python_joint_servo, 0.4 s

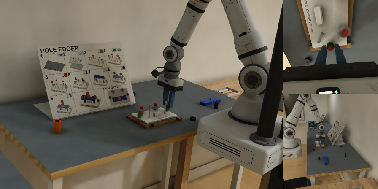R joints -12 23 136 0 21 107, 409 75 56, 0 0 -100, 100 -10 0, 22. Torso joints 510. Base. Camera -563 1262 614, 65 -68 -33, -70 -71 8
arm.servo_j([-0.210, 0.403, 2.380, 0.004, 0.360, 1.874])
arm.gripper.move(0.022)
torso.move(0.510)
base.move(0.000, 0.000, 0.000)

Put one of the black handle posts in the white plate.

arm.servo_j([-0.097, 0.332, 2.426, 0.003, 0.386, 1.762])
arm.gripper.move(0.032)
